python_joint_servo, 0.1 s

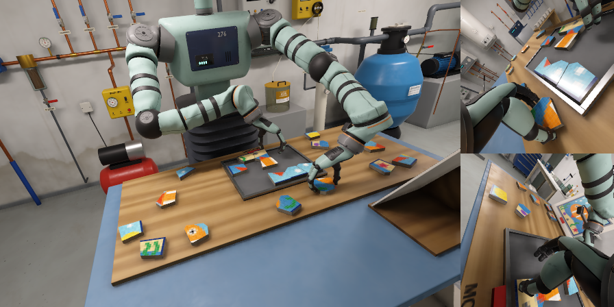R joints 49 18 -69 110 47 -89 72, 349 89 47, 0 0 -100, 71 71 0, 51, tips 13 7 105, 18 70 105, 3 71 105. L joints 64 26 -52 38 126 -86 -63, 570 131 26, 0 -1 -100, 13 99 -1, 51, tips 13 -5 105, 18 -69 105, 3 -68 106. Torso joints 280. Base. Camera 999 -242 434, -85 24 -48, 33 94 -10
right.servo_j([0.849, 0.315, -1.209, 1.912, 0.818, -1.547, 1.264])
right.gripper.move(0.051)
right.move_thumb(0.013, 0.007, 0.105)
right.move_index(0.018, 0.070, 0.105)
right.move_middle(0.003, 0.071, 0.105)
left.servo_j([1.117, 0.456, -0.901, 0.661, 2.206, -1.504, -1.099])
left.gripper.move(0.051)
left.move_thumb(0.013, -0.005, 0.105)
left.move_index(0.018, -0.069, 0.105)
left.move_middle(0.003, -0.068, 0.106)
torso.move(0.280)
base.move(0.000, 0.000, 0.000)

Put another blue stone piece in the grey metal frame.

right.servo_j([0.843, 0.313, -1.214, 1.902, 0.807, -1.534, 1.258])
right.move_index(0.017, 0.070, 0.105)
left.servo_j([1.118, 0.455, -0.901, 0.658, 2.206, -1.504, -1.100])
left.gripper.move(0.036)
left.move_thumb(0.012, -0.010, 0.105)
left.move_index(0.018, -0.067, 0.105)
left.move_middle(0.003, -0.066, 0.105)
